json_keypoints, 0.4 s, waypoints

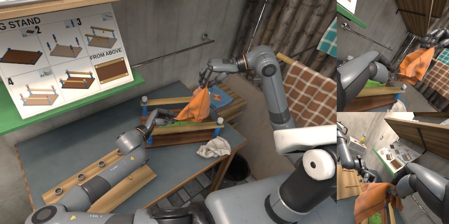R 544 -38 1213, 12 43 -89, 34 83 45, 0, tips 16 37 124, 24 50 125, 6 52 126, -13 48 121. L 527 72 1064, -6 -97 -23, -96 12 -24, 0, tips 16 -42 124, 24 -56 126, 6 -50 126, -13 -48 121. Base. Camera -51 303 1730, 66 -23 -71, -27 -96 7
{"right": {"points": [529.4, -90.2, 1319.8, 540.4, -46.6, 1208.1, 547.1, -30.1, 1217.0], "thumb": [16.3, 36.7, 124.4], "index": [23.7, 50.3, 124.9], "middle": [5.6, 52.5, 126.4], "ring": [-12.6, 47.7, 120.8]}, "left": {"points": [534.8, 188.9, 1090.9, 517.8, 73.5, 1061.2, 537.1, 71.2, 1065.9], "thumb": [16.4, -42.1, 124.2], "index": [24.2, -55.7, 126.0], "middle": [5.6, -49.7, 125.6], "ring": [-12.6, -47.6, 120.7]}, "base": [0.0, 0.0, 0.000]}

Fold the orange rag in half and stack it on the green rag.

{"right": {"points": [539.3, -121.4, 1309.6, 547.2, -78.1, 1197.5, 556.1, -62.3, 1206.0], "thumb": [20.6, 69.6, 108.9], "index": [21.9, 30.6, 115.3], "middle": [5.6, 39.3, 119.3], "ring": [-12.2, 47.8, 120.5]}, "left": {"points": [530.3, 182.6, 1136.8, 527.2, 72.7, 1087.6, 545.7, 70.8, 1094.8], "thumb": [21.4, -74.2, 108.7], "index": [22.9, -34.4, 116.9], "middle": [5.6, -38.0, 120.0], "ring": [-13.0, -48.1, 121.2]}}
